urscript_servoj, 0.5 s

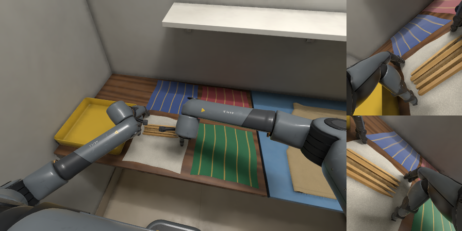R joints 66 30 -81 89 -147 69 -95, 529 46 15, 1 0 -100, 100 0 1, 96, tips 17 -13 121, 29 106 123, 6 109 124, -13 41 67. L joints 5 44 -29 110 16 -60 44, 545 254 14, 1 -2 -100, -100 -1 -1, 96, tips 17 13 122, 29 -107 123, 6 -109 124, -13 -41 67. Torso joints 677. Base. Head 11 50. Camera 124 15 627, 62 13 -77, 20 -98 0
servoj([1.1580, 0.5154, -1.4161, 1.5568, -2.5660, 1.2120, -1.6500]) # right
rq_move(0) # right
set_thumb([0.017, -0.013, 0.121]) # right
set_index([0.029, 0.106, 0.123]) # right
set_middle([0.006, 0.109, 0.124]) # right
set_ring([-0.013, 0.041, 0.067]) # right
servoj([0.0828, 0.7710, -0.5089, 1.9261, 0.2821, -1.0467, 0.7624]) # left
rq_move(0) # left
set_thumb([0.017, 0.013, 0.122]) # left
set_index([0.029, -0.107, 0.123]) # left
set_middle([0.006, -0.109, 0.124]) # left
set_ring([-0.013, -0.041, 0.067]) # left
set_torso([0.677])
set_base([0.000, 0.000, 0.0000])
set_head([0.1994, 0.8805])

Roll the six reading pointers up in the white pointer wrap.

servoj([1.1538, 0.5180, -1.4195, 1.5674, -2.5603, 1.2168, -1.6465]) # right
set_thumb([0.017, -0.013, 0.122]) # right
set_middle([0.006, 0.106, 0.125]) # right
servoj([0.0513, 0.7795, -0.5042, 1.9534, 0.2761, -1.0480, 0.7671]) # left
set_thumb([0.016, 0.013, 0.122]) # left
set_index([0.030, -0.107, 0.123]) # left
set_middle([0.006, -0.105, 0.125]) # left
set_base([0.000, 0.000, 0.0003])
